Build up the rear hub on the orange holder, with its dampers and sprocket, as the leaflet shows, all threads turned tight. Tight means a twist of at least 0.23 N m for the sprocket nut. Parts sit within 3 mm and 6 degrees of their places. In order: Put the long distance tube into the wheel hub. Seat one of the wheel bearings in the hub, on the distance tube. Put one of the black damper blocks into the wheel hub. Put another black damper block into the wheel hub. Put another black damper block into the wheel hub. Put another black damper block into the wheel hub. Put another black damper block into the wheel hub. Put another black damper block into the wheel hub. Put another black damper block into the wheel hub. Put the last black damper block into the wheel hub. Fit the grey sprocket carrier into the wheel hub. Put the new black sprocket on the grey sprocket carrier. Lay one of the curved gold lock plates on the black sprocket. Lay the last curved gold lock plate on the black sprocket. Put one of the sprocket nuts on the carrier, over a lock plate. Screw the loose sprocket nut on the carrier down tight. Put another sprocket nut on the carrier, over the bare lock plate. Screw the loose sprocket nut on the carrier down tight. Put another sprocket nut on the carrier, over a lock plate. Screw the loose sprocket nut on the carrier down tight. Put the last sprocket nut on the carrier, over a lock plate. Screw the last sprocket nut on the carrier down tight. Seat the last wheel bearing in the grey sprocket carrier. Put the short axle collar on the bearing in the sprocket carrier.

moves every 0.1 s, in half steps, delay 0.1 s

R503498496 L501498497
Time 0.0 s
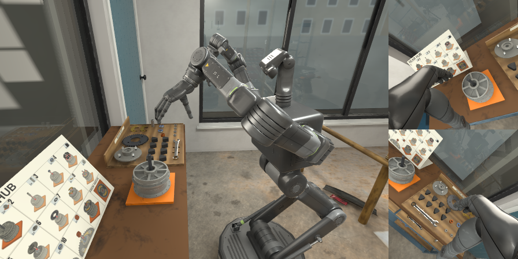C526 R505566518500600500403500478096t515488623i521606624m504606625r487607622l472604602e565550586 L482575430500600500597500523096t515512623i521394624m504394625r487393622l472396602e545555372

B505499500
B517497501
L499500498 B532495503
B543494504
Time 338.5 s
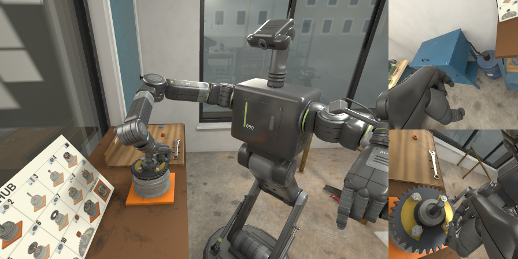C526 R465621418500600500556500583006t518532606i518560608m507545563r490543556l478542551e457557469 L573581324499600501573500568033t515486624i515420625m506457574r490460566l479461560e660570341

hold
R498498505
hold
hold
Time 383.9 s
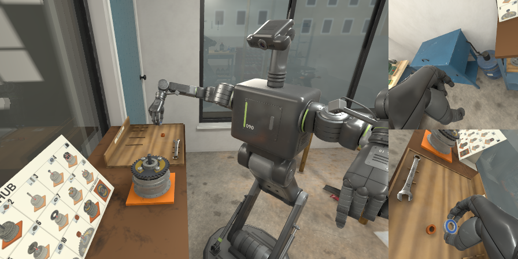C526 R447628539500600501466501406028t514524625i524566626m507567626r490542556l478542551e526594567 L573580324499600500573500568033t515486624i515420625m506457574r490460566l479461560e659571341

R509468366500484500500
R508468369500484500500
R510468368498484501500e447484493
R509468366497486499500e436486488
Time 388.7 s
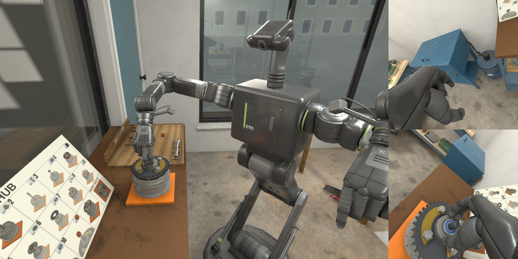C526 R456618426499600500505500400044t514517625i524576626m506576626r490542559l479539554e463565527 L573581324499600500573500568033t515486624i515420625m506457574r490460566l479461560e659571341

Ri499500499r500500504l500500503
Rr500500502
Rr500500502l501500502
hold
Rl500500502
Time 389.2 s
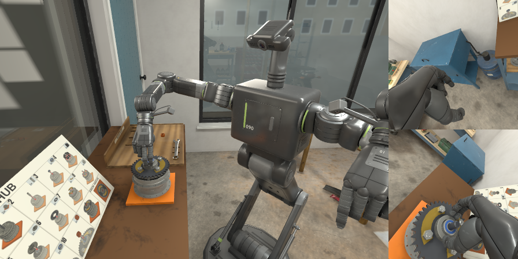C526 R456618426499600500505500400044t515517624i524576625m506576626r490541565l479539559e463565527 L573581324499600500573500568033t515486624i515420625m506457574r490460566l479461560e659571341

Rr500499501
hold
Rt500497500i500503500m500503499
Rt500492500i500509500m500509499
R501498502t500489501i500511501m500511500
R502496504t500491500
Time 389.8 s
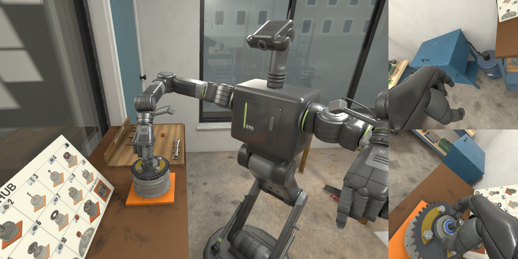C526 R456618426499600500505500400060t515510624i524584625m506584625r490540566l478539560e463565527 L573581324499600500573500568033t515486624i515420625m506457574r490460566l479461560e659571341

Ri500504500m500504500
hold
R497498499501500497500
hold
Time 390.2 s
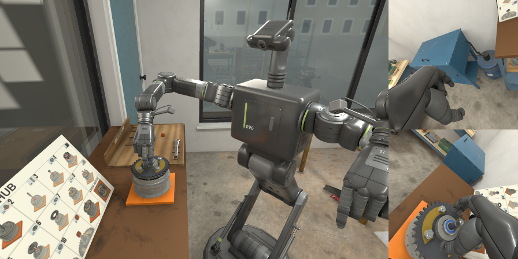C526 R456617427500600500505500400068t515505624i524588625m506588625r490540566l478539560e463565527 L573581324499600500573500568033t515486624i515420625m506457574r490460566l479461560e659571341

hold
R500502500
R501504502
R501510502
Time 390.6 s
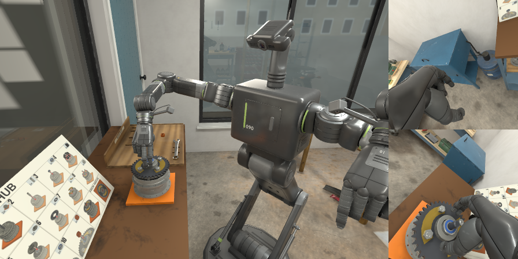C526 R456618427501600500505500400068t515505624i524588625m506588625r490540566l478539560e463565527 L573581324499600500573500568033t515486624i515420625m506457574r490460566l479461560e659571341

R500514500
R500516500
R500516500
R500510500
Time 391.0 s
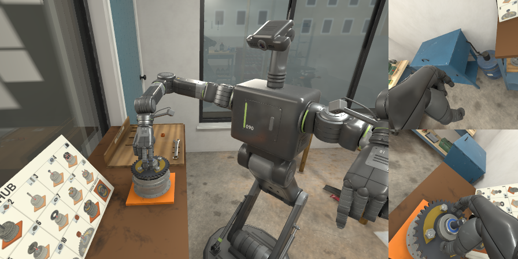C526 R456621427501600500505500400068t515505624i524588625m506588625r490540566l478539560e463566527 L573581324499600500573500568033t515486624i515420625m506457574r490460566l479461560e659571341

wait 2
Rt500504500i500497500m500497500
Rt500507500i500495500m500495500
Ri500495500m500495500
Rt500505500i500495500m500495500
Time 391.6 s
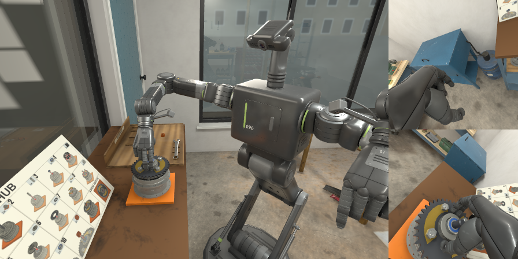C526 R456621427501600500505500400060t515510624i524585625m506585625r490540566l478539560e463566527 L573581324499600500573500568033t515486624i515420625m506457574r490460566l479461560e659571341

Rt500504500i500495500m500495500
Rt500499500i500495500m500495500
Rt500500501i500499500m500499500
Rt500510499i500496500m500496499r500501499l501500499
Rt501522497i499492499m500492498r500500497l501500497
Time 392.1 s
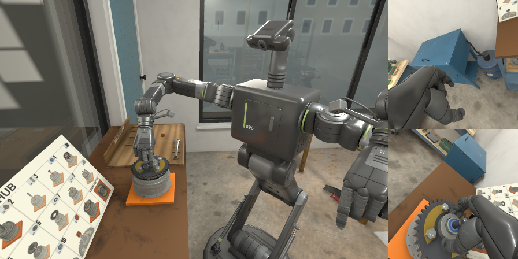C526 R456621427501600500505500400055t515511625i524580625m506581625r490540566l478539560e463566527 L573581324499600500573500568033t515486624i515420625m506457574r490460566l479461560e659571341

Rt502528494i499488498m500488497
Rt501525495r500500497l501500497
R498498501500498500500t501526495i499486498m500485497r500500497l501501497
R496498502500496500500r500500497
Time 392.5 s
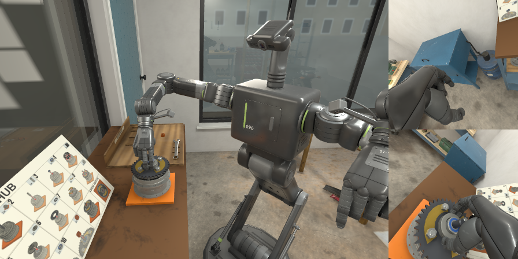C526 R456621427501600500505500400051t516515624i524580625m506581625r490540562l479539556e463566527 L573581324499600500573500568033t515486624i515420625m506457574r490460566l479461560e659571341

R495498503r500500497l500500498
R493498504500496500500r500500497l500500498
R491498504500496500500
R491498504500496500500
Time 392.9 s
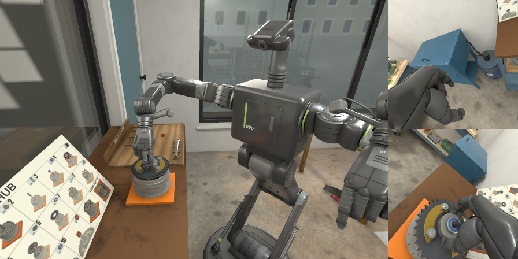C526 R456621427501600500508500400051t516515624i524580625m507580625r491540559l479540553e463566527 L573581324499600500573500568033t515486624i515420625m506457574r490460566l479461560e659571341

Rt499526494r499501498l500501499
hold
R498498501
R502498499i498485498r500502499l500501499
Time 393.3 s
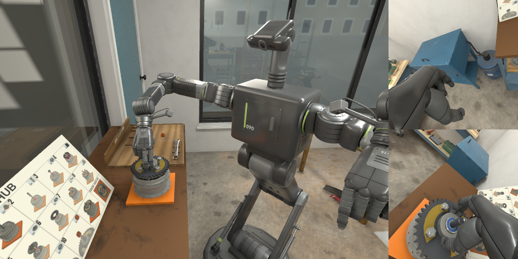C526 R455621427501600500509500400051t517515624i524580625m507581625r490541557l479541552e463566527 L573581324499600500573500568033t515486624i515420625m506457574r490460566l479461560e659571341

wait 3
Rt499520497i499489499m500489498
Rt500507500i500496500m500496500
R500498500t500499500i500501500m500501500
Ri500501500m500501500
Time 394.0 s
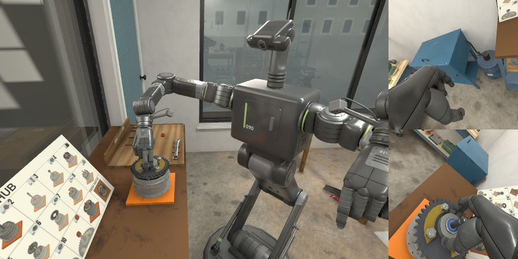C526 R456621427501600500509500400055t516512625i524582625m506582626r490542556l478541551e463566527 L573581324499600500573500568033t515486624i515420625m506457574r490460566l479461560e659571341

Rt500499500i500502500m500502500
Rt500499500i500502500m500502500
Rt500494500i500505500m500506500r500499501l500499501
Rt499492500i500507500m500507500r500497503l501498503
Rt499494500i500505500m500504500r500499506l501498505
Rr500499505
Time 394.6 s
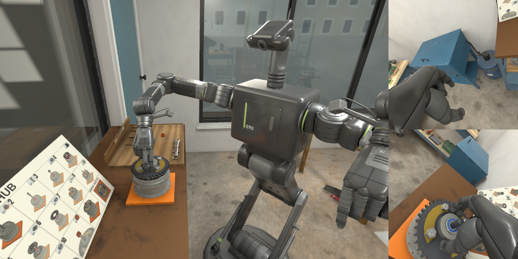C526 R456621427501600500509500400069t516505625i524588626m507589626r490540560l479539554e463566527 L573581324499600500573500568033t515486624i515420625m506457574r490460566l479461560e659571341

hold
Rr500500502l500500502
Rr500500502
Rr500500502l500500502
R500498500r500500502l500500502
Rr500500502
R500496500
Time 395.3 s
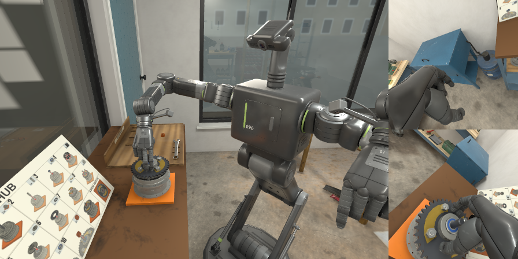C526 R456621427501600500509500400070t515504625i524589626m507589626r490540565l478539559e463566527 L573581324499600500573500568033t515486624i515420625m506457574r490460566l479461560e659571341

R500488500
R500476500
R498466501
R498462501
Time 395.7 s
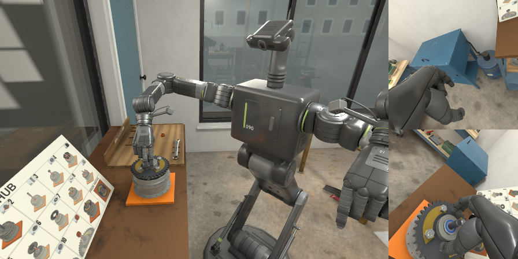C526 R456617427501600500509500400070t515504625i524589626m507589626r490540566l478539559e463565527 L573581324499600500573500568033t515486624i515420625m506457574r490460566l479461560e659571341

R498472501
hold
hold
hold
R500486500t500505500i500495500m500495500
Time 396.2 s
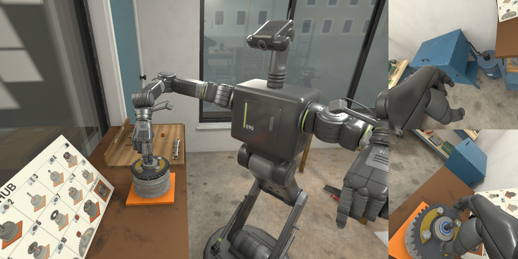C526 R456614427501600500509500400070t515504625i524589626m507589626r490540566l478539559e463565527 L573581324499600500573500568033t515486624i515420625m506457574r490460566l479461560e659571341

R500472504t500510500i500489500m500489500e504486503
R499462534t499511500i500488500m500488500
R497466571500504500500t499509500i499495500m500494500
R497480605500510500500t500503500i499496500m500496500
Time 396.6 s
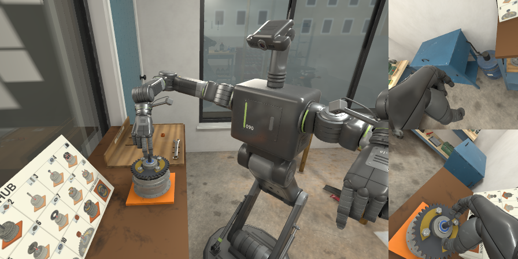C526 R455609431501600501509500400049t515514625i524578626m507578626r490540566l478539559e464563529 L573581324499600500573500568033t515486624i515420625m506457574r490460566l479461560e659571341

R496496621500516500500t500502500i500498500
R495512628500520500500t500502500i500497500m500497499
R494522626500520500500t501511498i500494499m500494498r500501498l501500498
R495528623502522499500t500501500i500500499m500501500r500501500l501500500
